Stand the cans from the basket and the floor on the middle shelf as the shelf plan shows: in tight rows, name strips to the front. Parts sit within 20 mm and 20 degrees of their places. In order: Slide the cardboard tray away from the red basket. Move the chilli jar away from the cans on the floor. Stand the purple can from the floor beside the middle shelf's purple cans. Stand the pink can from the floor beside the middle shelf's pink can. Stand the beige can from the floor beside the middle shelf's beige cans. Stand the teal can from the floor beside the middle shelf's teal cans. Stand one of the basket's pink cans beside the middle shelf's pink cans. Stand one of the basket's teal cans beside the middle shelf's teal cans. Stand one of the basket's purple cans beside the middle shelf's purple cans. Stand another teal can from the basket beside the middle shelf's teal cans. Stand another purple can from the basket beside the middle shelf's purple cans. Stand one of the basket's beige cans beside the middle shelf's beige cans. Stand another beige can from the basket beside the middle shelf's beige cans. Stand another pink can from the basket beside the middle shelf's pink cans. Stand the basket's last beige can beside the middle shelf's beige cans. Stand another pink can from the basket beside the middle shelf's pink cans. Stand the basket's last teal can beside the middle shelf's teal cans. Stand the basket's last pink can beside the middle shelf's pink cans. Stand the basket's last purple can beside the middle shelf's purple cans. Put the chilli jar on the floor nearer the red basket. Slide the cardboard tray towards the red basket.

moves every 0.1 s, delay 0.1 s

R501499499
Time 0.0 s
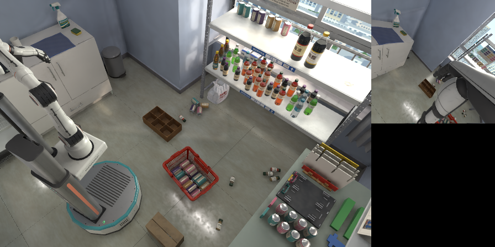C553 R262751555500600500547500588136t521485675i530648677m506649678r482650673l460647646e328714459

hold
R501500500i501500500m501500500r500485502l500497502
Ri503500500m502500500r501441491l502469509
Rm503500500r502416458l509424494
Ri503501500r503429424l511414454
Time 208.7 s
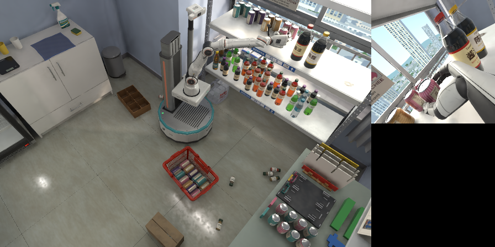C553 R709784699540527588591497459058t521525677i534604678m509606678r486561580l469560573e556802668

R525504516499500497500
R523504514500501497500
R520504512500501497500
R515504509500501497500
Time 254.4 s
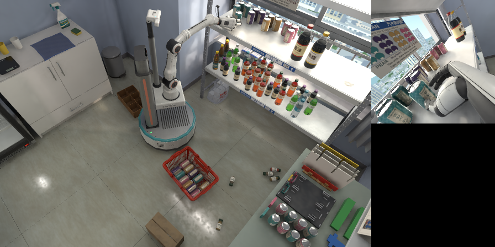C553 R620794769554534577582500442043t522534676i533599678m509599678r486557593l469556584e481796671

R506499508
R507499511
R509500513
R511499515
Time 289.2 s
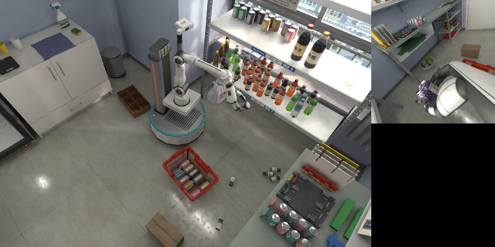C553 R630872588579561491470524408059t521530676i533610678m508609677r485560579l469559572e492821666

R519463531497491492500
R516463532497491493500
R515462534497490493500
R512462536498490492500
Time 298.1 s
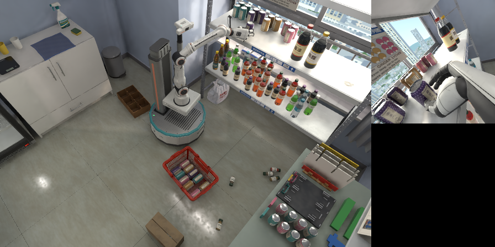C553 R642794730554535577582500442045t521533676i534599678m509599678r486557594l470556585e493821663

R512499518
R512499518t500501500
R512499518
R512499518t500502499
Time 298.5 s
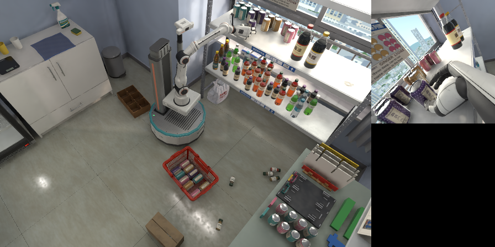C553 R648794739554535577582500442045t521533677i534599678m509599678r486557594l470556585e501821667

R513499518
R512499518i499499500
R512499518
R512499518
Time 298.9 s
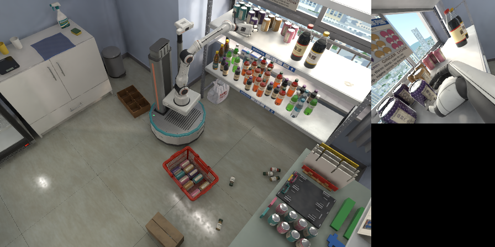C553 R654794747554535577582500442044t521534676i533599678m509599678r486557594l470556585e509822672

R512500518
R512499517
R511499515i500498499
R508499512i501498499
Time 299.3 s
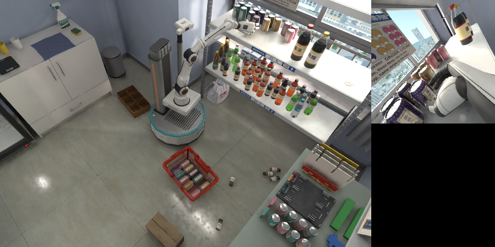C553 R659794755554535577582500442044t521534676i533599678m509599678r486557594l470556585e517824677

R506499510
R505499508t501501500
R504499506i500499500
R503499505
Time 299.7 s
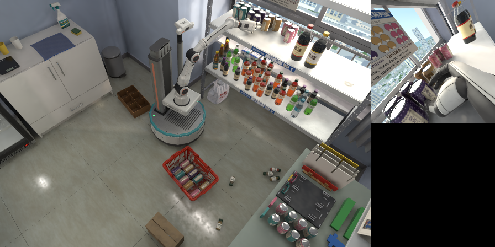C553 R662794758554534577582500442044t521534676i534598677m509599678r486557594l470556585e521826680

R503499504
R502499504i500500501
R501499502
hold
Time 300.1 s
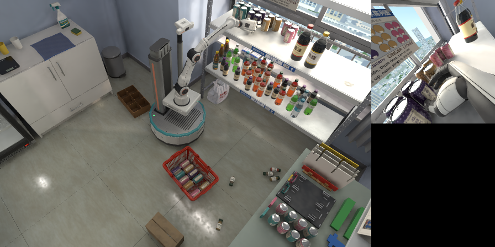C553 R663794760554534577582500442044t522534676i534599678m509599678r486557594l470556585e523827681

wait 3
Ri499500499
R498498499
hold
Rt500500501
Rt500499500i501500500
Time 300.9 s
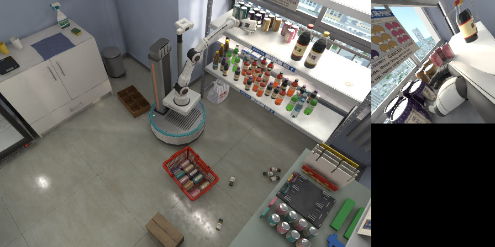C553 R663794760554534577582500442043t522534677i533599678m509599678r486557594l470556585e523827681

hold
R499499498t500497499i500503500m500503500
R495499493t500496500i500505500m500504500
R490499487
R486497480
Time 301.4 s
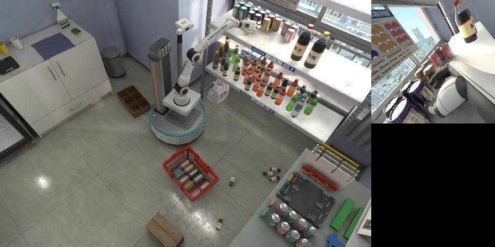C553 R661794758554534577582500442051t521531677i534603678m509603678r486557594l470556585e520825679

R483496475
R478491468
R473484462
R470479459
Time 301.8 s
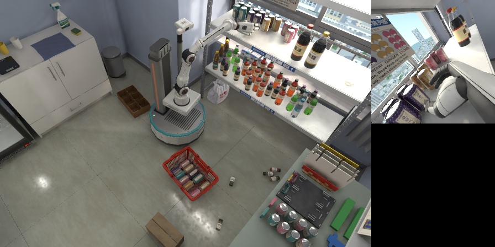C553 R652790744555533577582500442052t521530677i534604678m509603678r486557594l470556585e508822671

R469479459
R467480460
R465481461
R463484462
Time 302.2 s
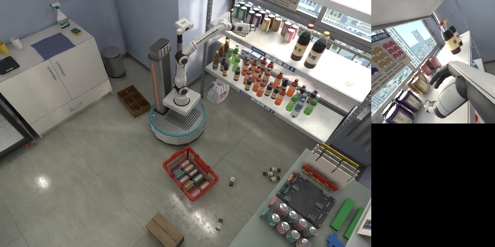C553 R637782727555533577582500442052t522530677i534604678m509603678r486557594l470556585e493821664

R462487461t500497500i500502500m500503500
R462491461t500494500i500506500m500506500
R464495463t500494500m500506500
R473499470
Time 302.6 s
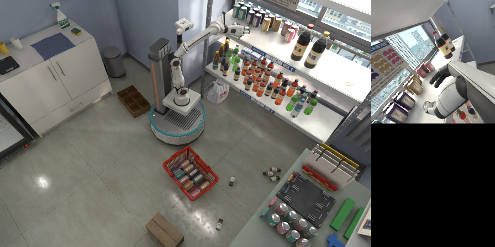C553 R621778710555533577582500442062t521525677i534609678m509608678r486557594l470556585e477823660

R484504478499500502500
R494510482499502504500
R500515482500503504500
R503519482500503505500
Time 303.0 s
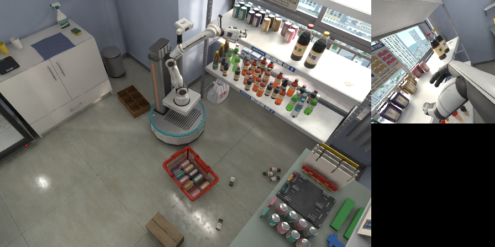C553 R617782702555535576580503440064t521524677i534609678m509609678r486557594l470556585e471824661

R506524481500504506500
R509527480501505507500
R510530478501506507500
R511532477500506508500
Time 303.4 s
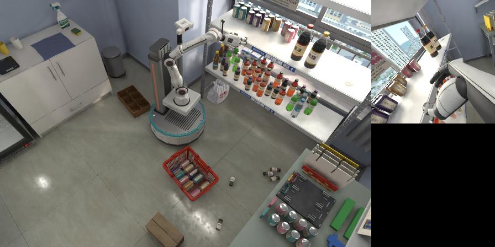C553 R620794693557539572575511435064t521524677i534609678m509609678r486557594l470556585e470824663

R512534477501507508500
R512536476501507508500
R511538475501507509500
R511540474501508510500
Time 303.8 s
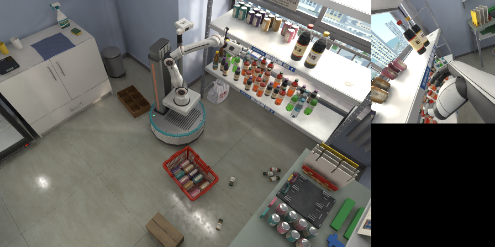C553 R626810682558545568566522429064t521524677i534610678m509609678r486557594l470556585e471824665

R510540475501508509500
R508540474501508509500
R507541473501509509500
R506544473501509510500
